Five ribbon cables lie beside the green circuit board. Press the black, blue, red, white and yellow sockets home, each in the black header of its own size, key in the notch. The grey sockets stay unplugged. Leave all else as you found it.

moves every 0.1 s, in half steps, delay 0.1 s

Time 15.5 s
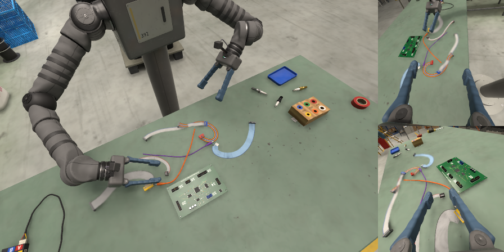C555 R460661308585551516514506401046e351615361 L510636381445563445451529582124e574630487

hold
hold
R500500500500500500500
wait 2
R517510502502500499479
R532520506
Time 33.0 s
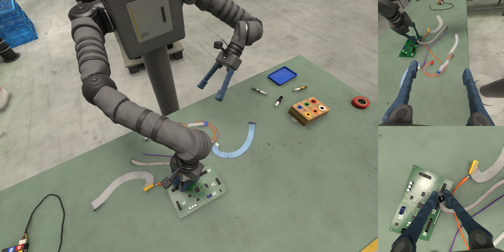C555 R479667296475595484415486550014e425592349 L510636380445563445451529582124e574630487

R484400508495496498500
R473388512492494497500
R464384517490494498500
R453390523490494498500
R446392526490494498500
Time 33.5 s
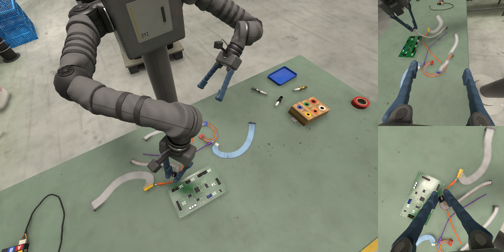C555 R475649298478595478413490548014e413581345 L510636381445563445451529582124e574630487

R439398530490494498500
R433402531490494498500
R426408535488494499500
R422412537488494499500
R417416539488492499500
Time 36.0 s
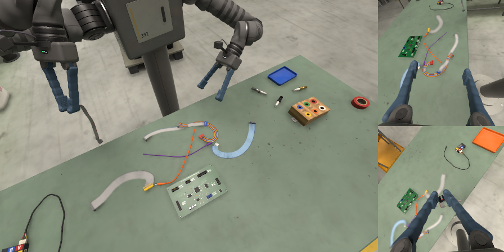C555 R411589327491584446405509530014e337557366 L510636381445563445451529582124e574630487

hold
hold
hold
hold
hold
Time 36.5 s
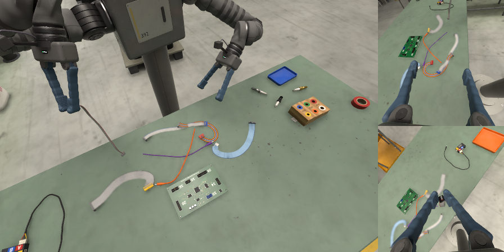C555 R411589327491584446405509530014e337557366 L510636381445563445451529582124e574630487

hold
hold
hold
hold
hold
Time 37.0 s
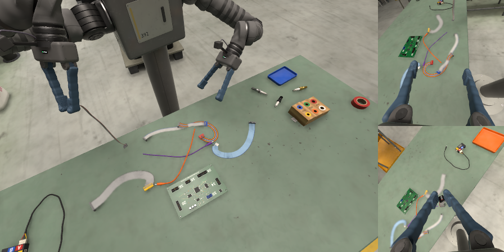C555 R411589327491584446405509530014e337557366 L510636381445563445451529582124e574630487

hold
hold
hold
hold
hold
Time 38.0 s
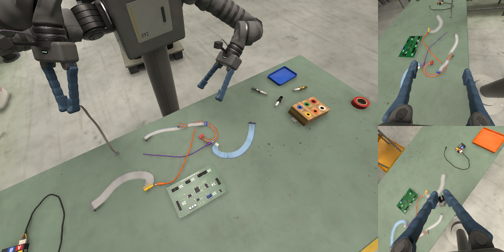C555 R411589327491584446405509530014e337557366 L510636381445563445451529582124e574630487

hold
hold
hold
hold
hold
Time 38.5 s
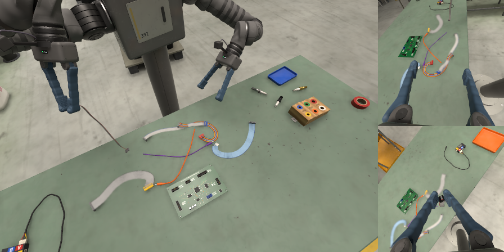C555 R411589327491584446405509530014e337557366 L510636381445563445451529582124e574630487

hold
hold
hold
hold
hold
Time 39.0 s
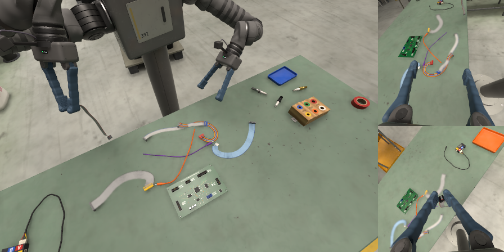C555 R411589327491584446405509530014e337557366 L510636381445563445451529582124e574630487

hold
hold
hold
hold
hold
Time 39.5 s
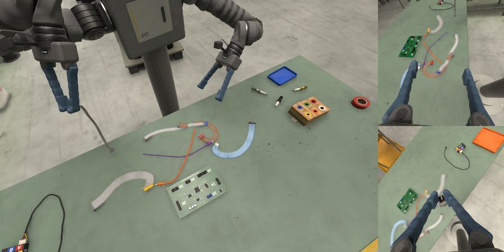C555 R411589327491584446405509530014e337557366 L510636381445563445451529582124e574630487

hold
hold
hold
hold
hold
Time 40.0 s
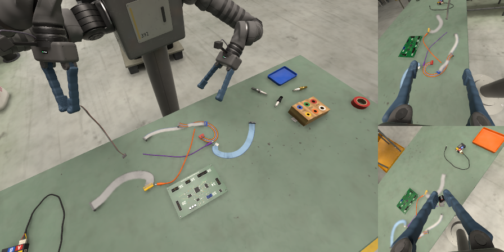C555 R411589327491584446405509530014e337557366 L510636381445563445451529582124e574630487

hold
hold
hold
hold
hold
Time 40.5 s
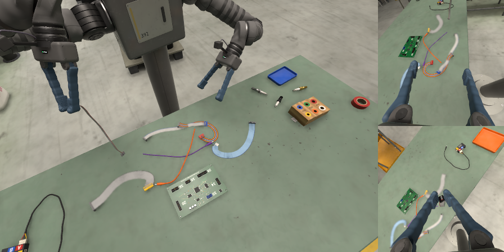C555 R411589327491584446405509530014e337557366 L510636381445563445451529582124e574630487

hold
hold
hold
hold
hold
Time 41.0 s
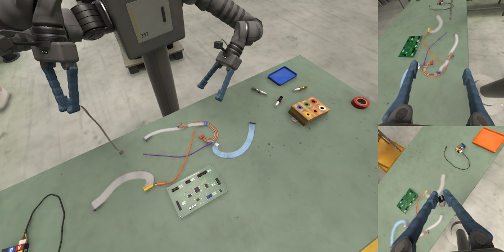C555 R411589327491584446405509530014e337557366 L510636381445563445451529582124e574630487

hold
hold
hold
hold
hold
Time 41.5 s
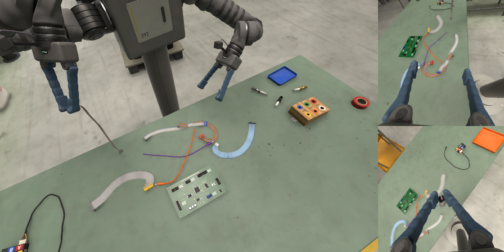C555 R411589327491584446405509530014e337557366 L510636381445563445451529582124e574630487

hold
hold
hold
hold
hold
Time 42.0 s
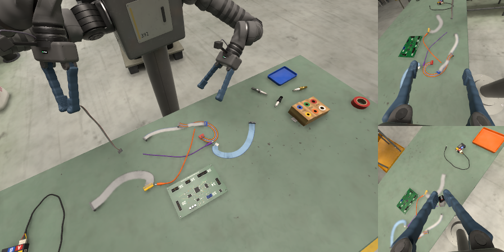C555 R411589327491584446405509530014e337557366 L510636381445563445451529582124e574630487

hold
hold
hold
hold
hold
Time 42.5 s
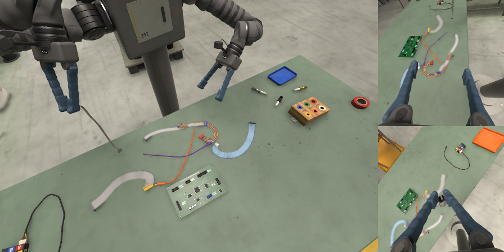C555 R411589327491584446405509530014e337557366 L510636381445563445451529582124e574630487

hold
hold
hold
hold
hold
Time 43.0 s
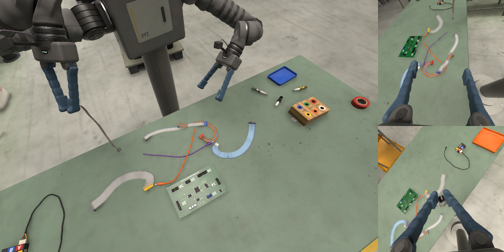C555 R411589327491584446405509530014e337557366 L510636381445563445451529582124e574630487

hold
hold
hold
hold
hold
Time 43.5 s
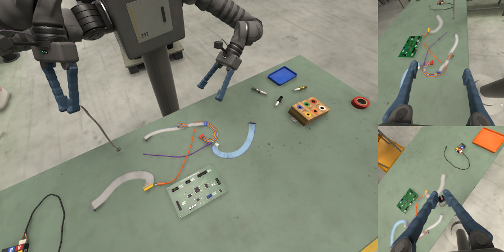C555 R411589327491584446405509530014e337557366 L510636381445563445451529582124e574630487

hold
hold
hold
hold
hold
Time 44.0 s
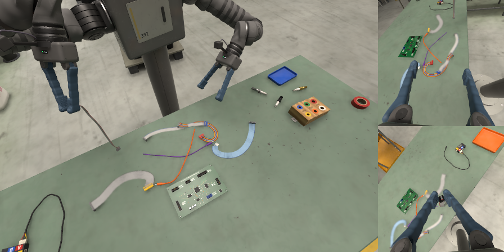C555 R411589327491584446405509530014e337557366 L510636381445563445451529582124e574630487

hold
hold
hold
hold
hold
R500506500500492500500
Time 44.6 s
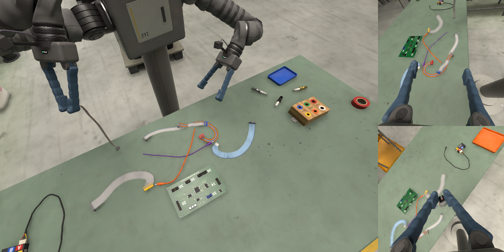C555 R411589327491584446405509530014e337557366 L510636381445563445451529582124e574630487

R500514500500482500500
R501528502500470500500
R501536502499460498500
R506542503499454498500
R510544506499452498500
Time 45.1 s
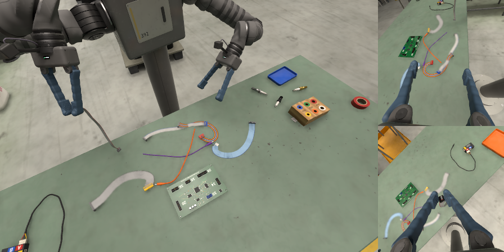C555 R412593327500584445401509513014e333562368 L510636381445563445451529582124e574630487

R523544508499452498500
R532544510500452500500
R542546512502454499500
R547550511502456499500
R556558511501460497500
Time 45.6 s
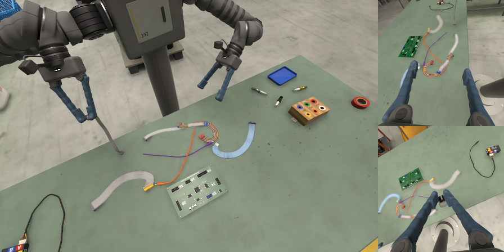C555 R418603329519584448403508478014e326571373 L510636381445563445451529582124e574630487

R566568510499464498500
R574576508499468498500
R577580505500472500500
R575580501
R575580497499494498500
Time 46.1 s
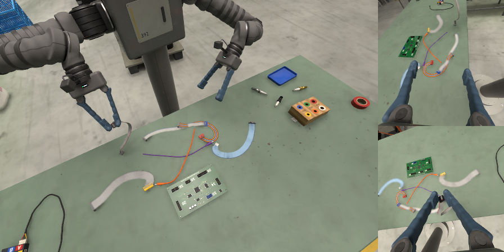C555 R430616330530584454410508457014e329573370 L510636381445563445451529582124e574630487

R574578495499506498500e569494443
R573578489499512498500
R571578485500518500500
R570580479500524500500
R567580473500530500500
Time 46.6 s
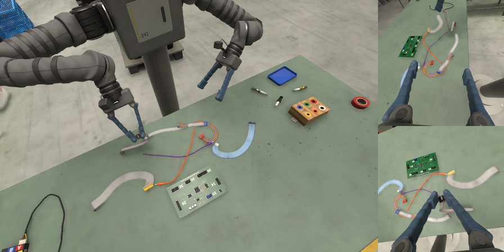C555 R446633329529584454409509459014e344573358 L510636381445563445451529582124e574630487

R565580468499536498500
R560578464499540498500
R556578457499542498500
R548578450498542501500e611530471
R540580443498544501500e603534477
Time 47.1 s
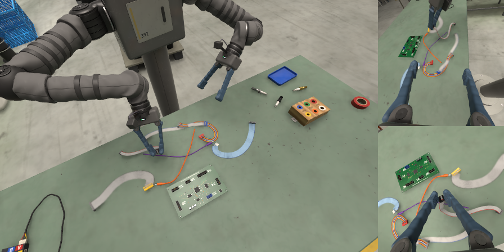C555 R460650322517584448402509484014e367578347 L510636381445563445451529582124e574630487

R528580438498544501500e594532485
R517578437499544498500e583524490
R506564452499536498500e565512495
R501546472499526498517e548504497
R499524489500514500500
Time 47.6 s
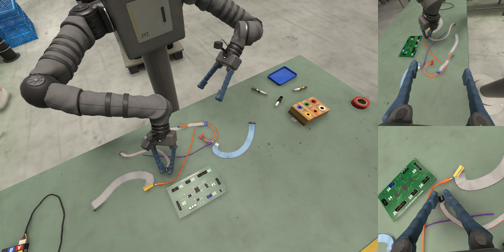C555 R466667309499584445402509515014e387584343 L510636381445563445451529582124e574630487

hold
R499502498500502500500
R497502499
R497490499
R497476499500500500526
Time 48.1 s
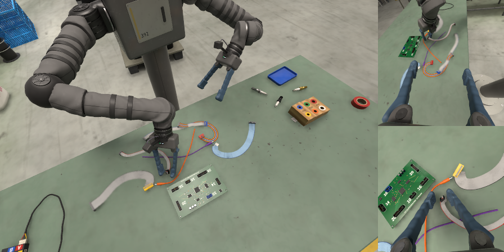C555 R466669308496584445403509521031e391584343 L510636381445563445451529582124e574630487

R497460508
R500456518
R502466517
hold
hold
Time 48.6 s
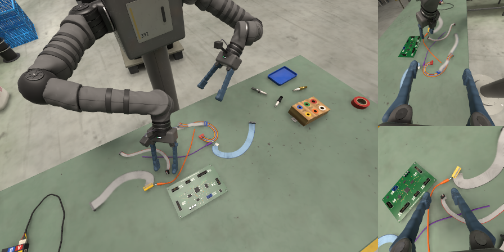C555 R466662310496584445403509521057e389580343 L510636381445563445451529582124e574630487

hold
hold
hold
hold
hold
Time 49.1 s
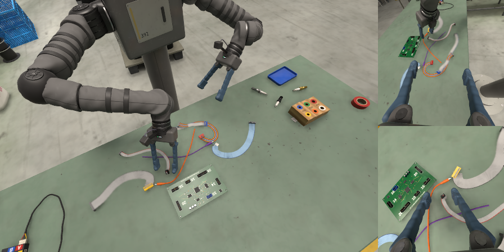C555 R466662310496584445403509521057e390580343 L510636381445563445451529582124e574630487

hold
R500500500508494503467
R500502500518486504500
R500504500526480507500
R499506498531476506500
R502508499533474507500
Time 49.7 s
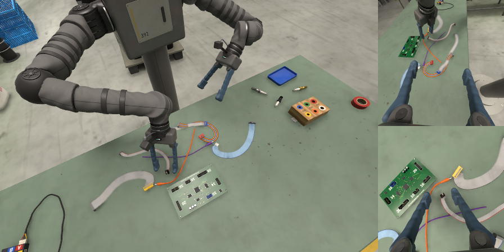C555 R466662310497588452401506516057e388579343 L510636381445563445451529582124e574630487

R501508497535474506500
R501508497535474506500
R501508497535474506500
R501508497533474507500
R501510497533474507500
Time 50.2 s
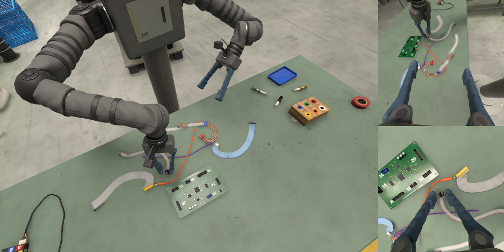C555 R466664310499597477400498496024e387580343 L510636381445563445451529582124e574630487

R501510497533474507500
R501510497535474506500
R499510498535474506500
R499510498532476506500
R500508500530478505500
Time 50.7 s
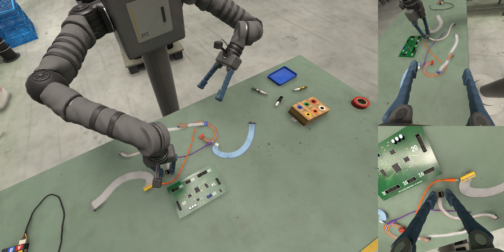C555 R466666309496600502403497476024e394581343 L510636381445563445451529582124e574630487

R500510500525480505500
R500514500
R500522500508494503500
R500520500
R500516500
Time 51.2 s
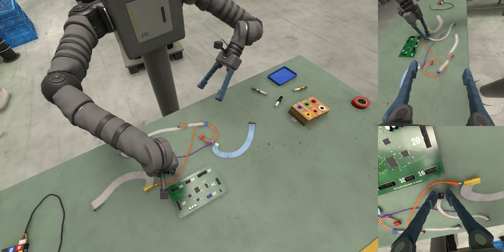C555 R466669309493598516406498465024e403583343 L510636381445563445451529582124e574630487

hold
hold
hold
R500500500500500500485
hold
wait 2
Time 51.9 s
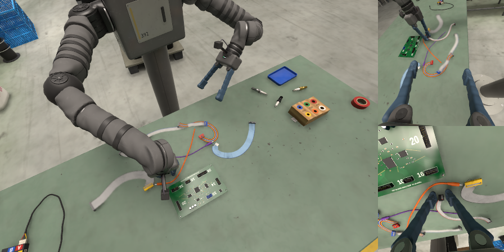C555 R466671309492598516406498465024e404585343 L510636381445563445451529582124e574630487

hold
hold
R500500500500500500495
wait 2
R500498500490502498500
R499494498478506498500
R499492498467510497500
R499490498461512495500
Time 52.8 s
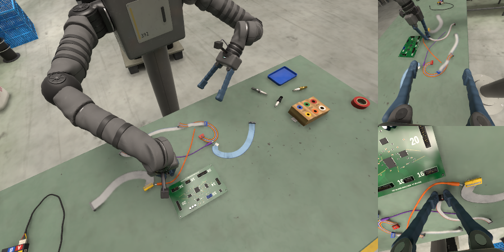C555 R466671309493599511406497467013e401584343 L510636381445563445451529582124e574630487

R500492500459514495500
R498494501459514495500
R500496500459514495500
R500498500457512496500
R500498500457512496500
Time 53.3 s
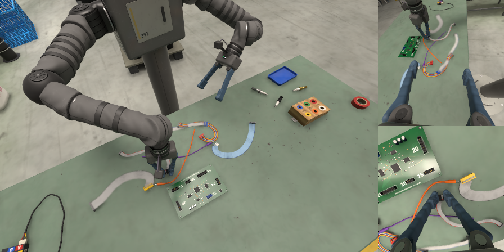C555 R466669309496598482403492478013e392581343 L510636381445563445451529582124e574630487

R500498500457512496500
R500498500457514496500
R500498500457514496500
R501498502457514496500
R501498502457512496500e537494501
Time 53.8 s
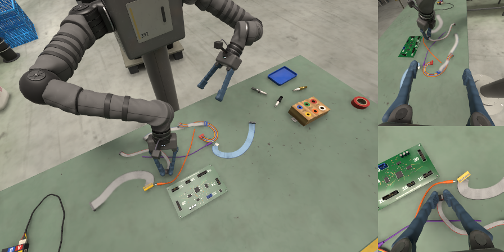C555 R465669309496588453401490490013e391580343 L510636381445563445451529582124e574630487

R501498502457512496500e556480502
R502500504457512496500e585452507
R499504503464512496500e595444513
R497504499474510498500e589448514
R496504497e556470511
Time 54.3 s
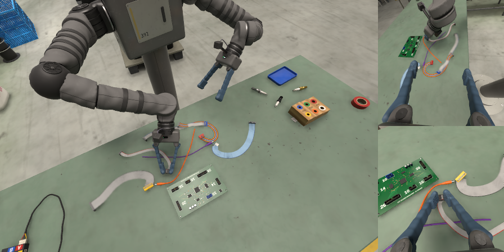C555 R466669310493570428400492502013e404574344 L510636381445563445451529582124e574630487

R499502498494502501516
hold
R500500500500500500500
hold
hold
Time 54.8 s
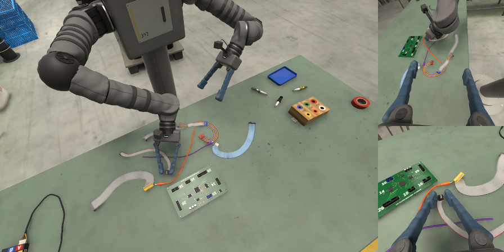C555 R465669309491565424400492505029e411570345 L510636381445563445451529582124e574630487

R500504500
R500502500
R500490500
R501476502500500500528
R502464512
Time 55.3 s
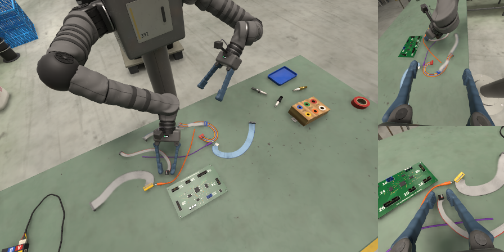C555 R465669309492565424400493505029e410570345 L510636381445563445451529582124e574630487

R501462524
R502472521
hold
R500496504
hold
